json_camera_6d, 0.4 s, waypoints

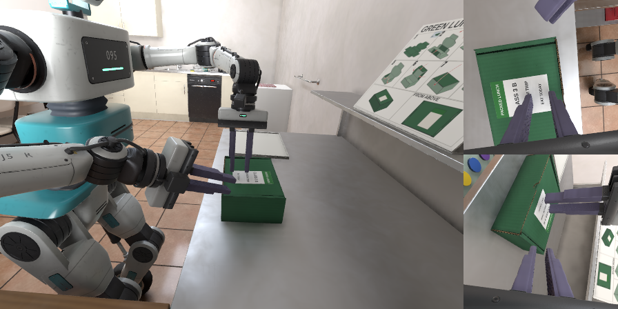R -11 68 525, 74 23 63, 44 -88 -20, 18. L 22 36 661, -5 95 31, -100 -4 -1, 31. Camera 398, 5 -92 -39
{"right": {"position": [-0.011, 0.068, 0.525], "rotation": [-0.504, -0.427, 0.751, 0.438, -0.876, -0.204], "gripper": 0.018}, "left": {"position": [0.022, 0.036, 0.661], "rotation": [-0.001, 0.313, -0.950, -0.999, -0.044, -0.014], "gripper": 0.031}}

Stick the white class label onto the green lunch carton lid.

{"right": {"position": [-0.005, 0.061, 0.480], "rotation": [-0.487, -0.450, 0.749, 0.589, -0.802, -0.099], "gripper": 0.072}, "left": {"position": [0.021, -0.013, 0.697], "rotation": [-0.001, 0.315, -0.949, -0.999, -0.040, -0.012], "gripper": 0.051}}
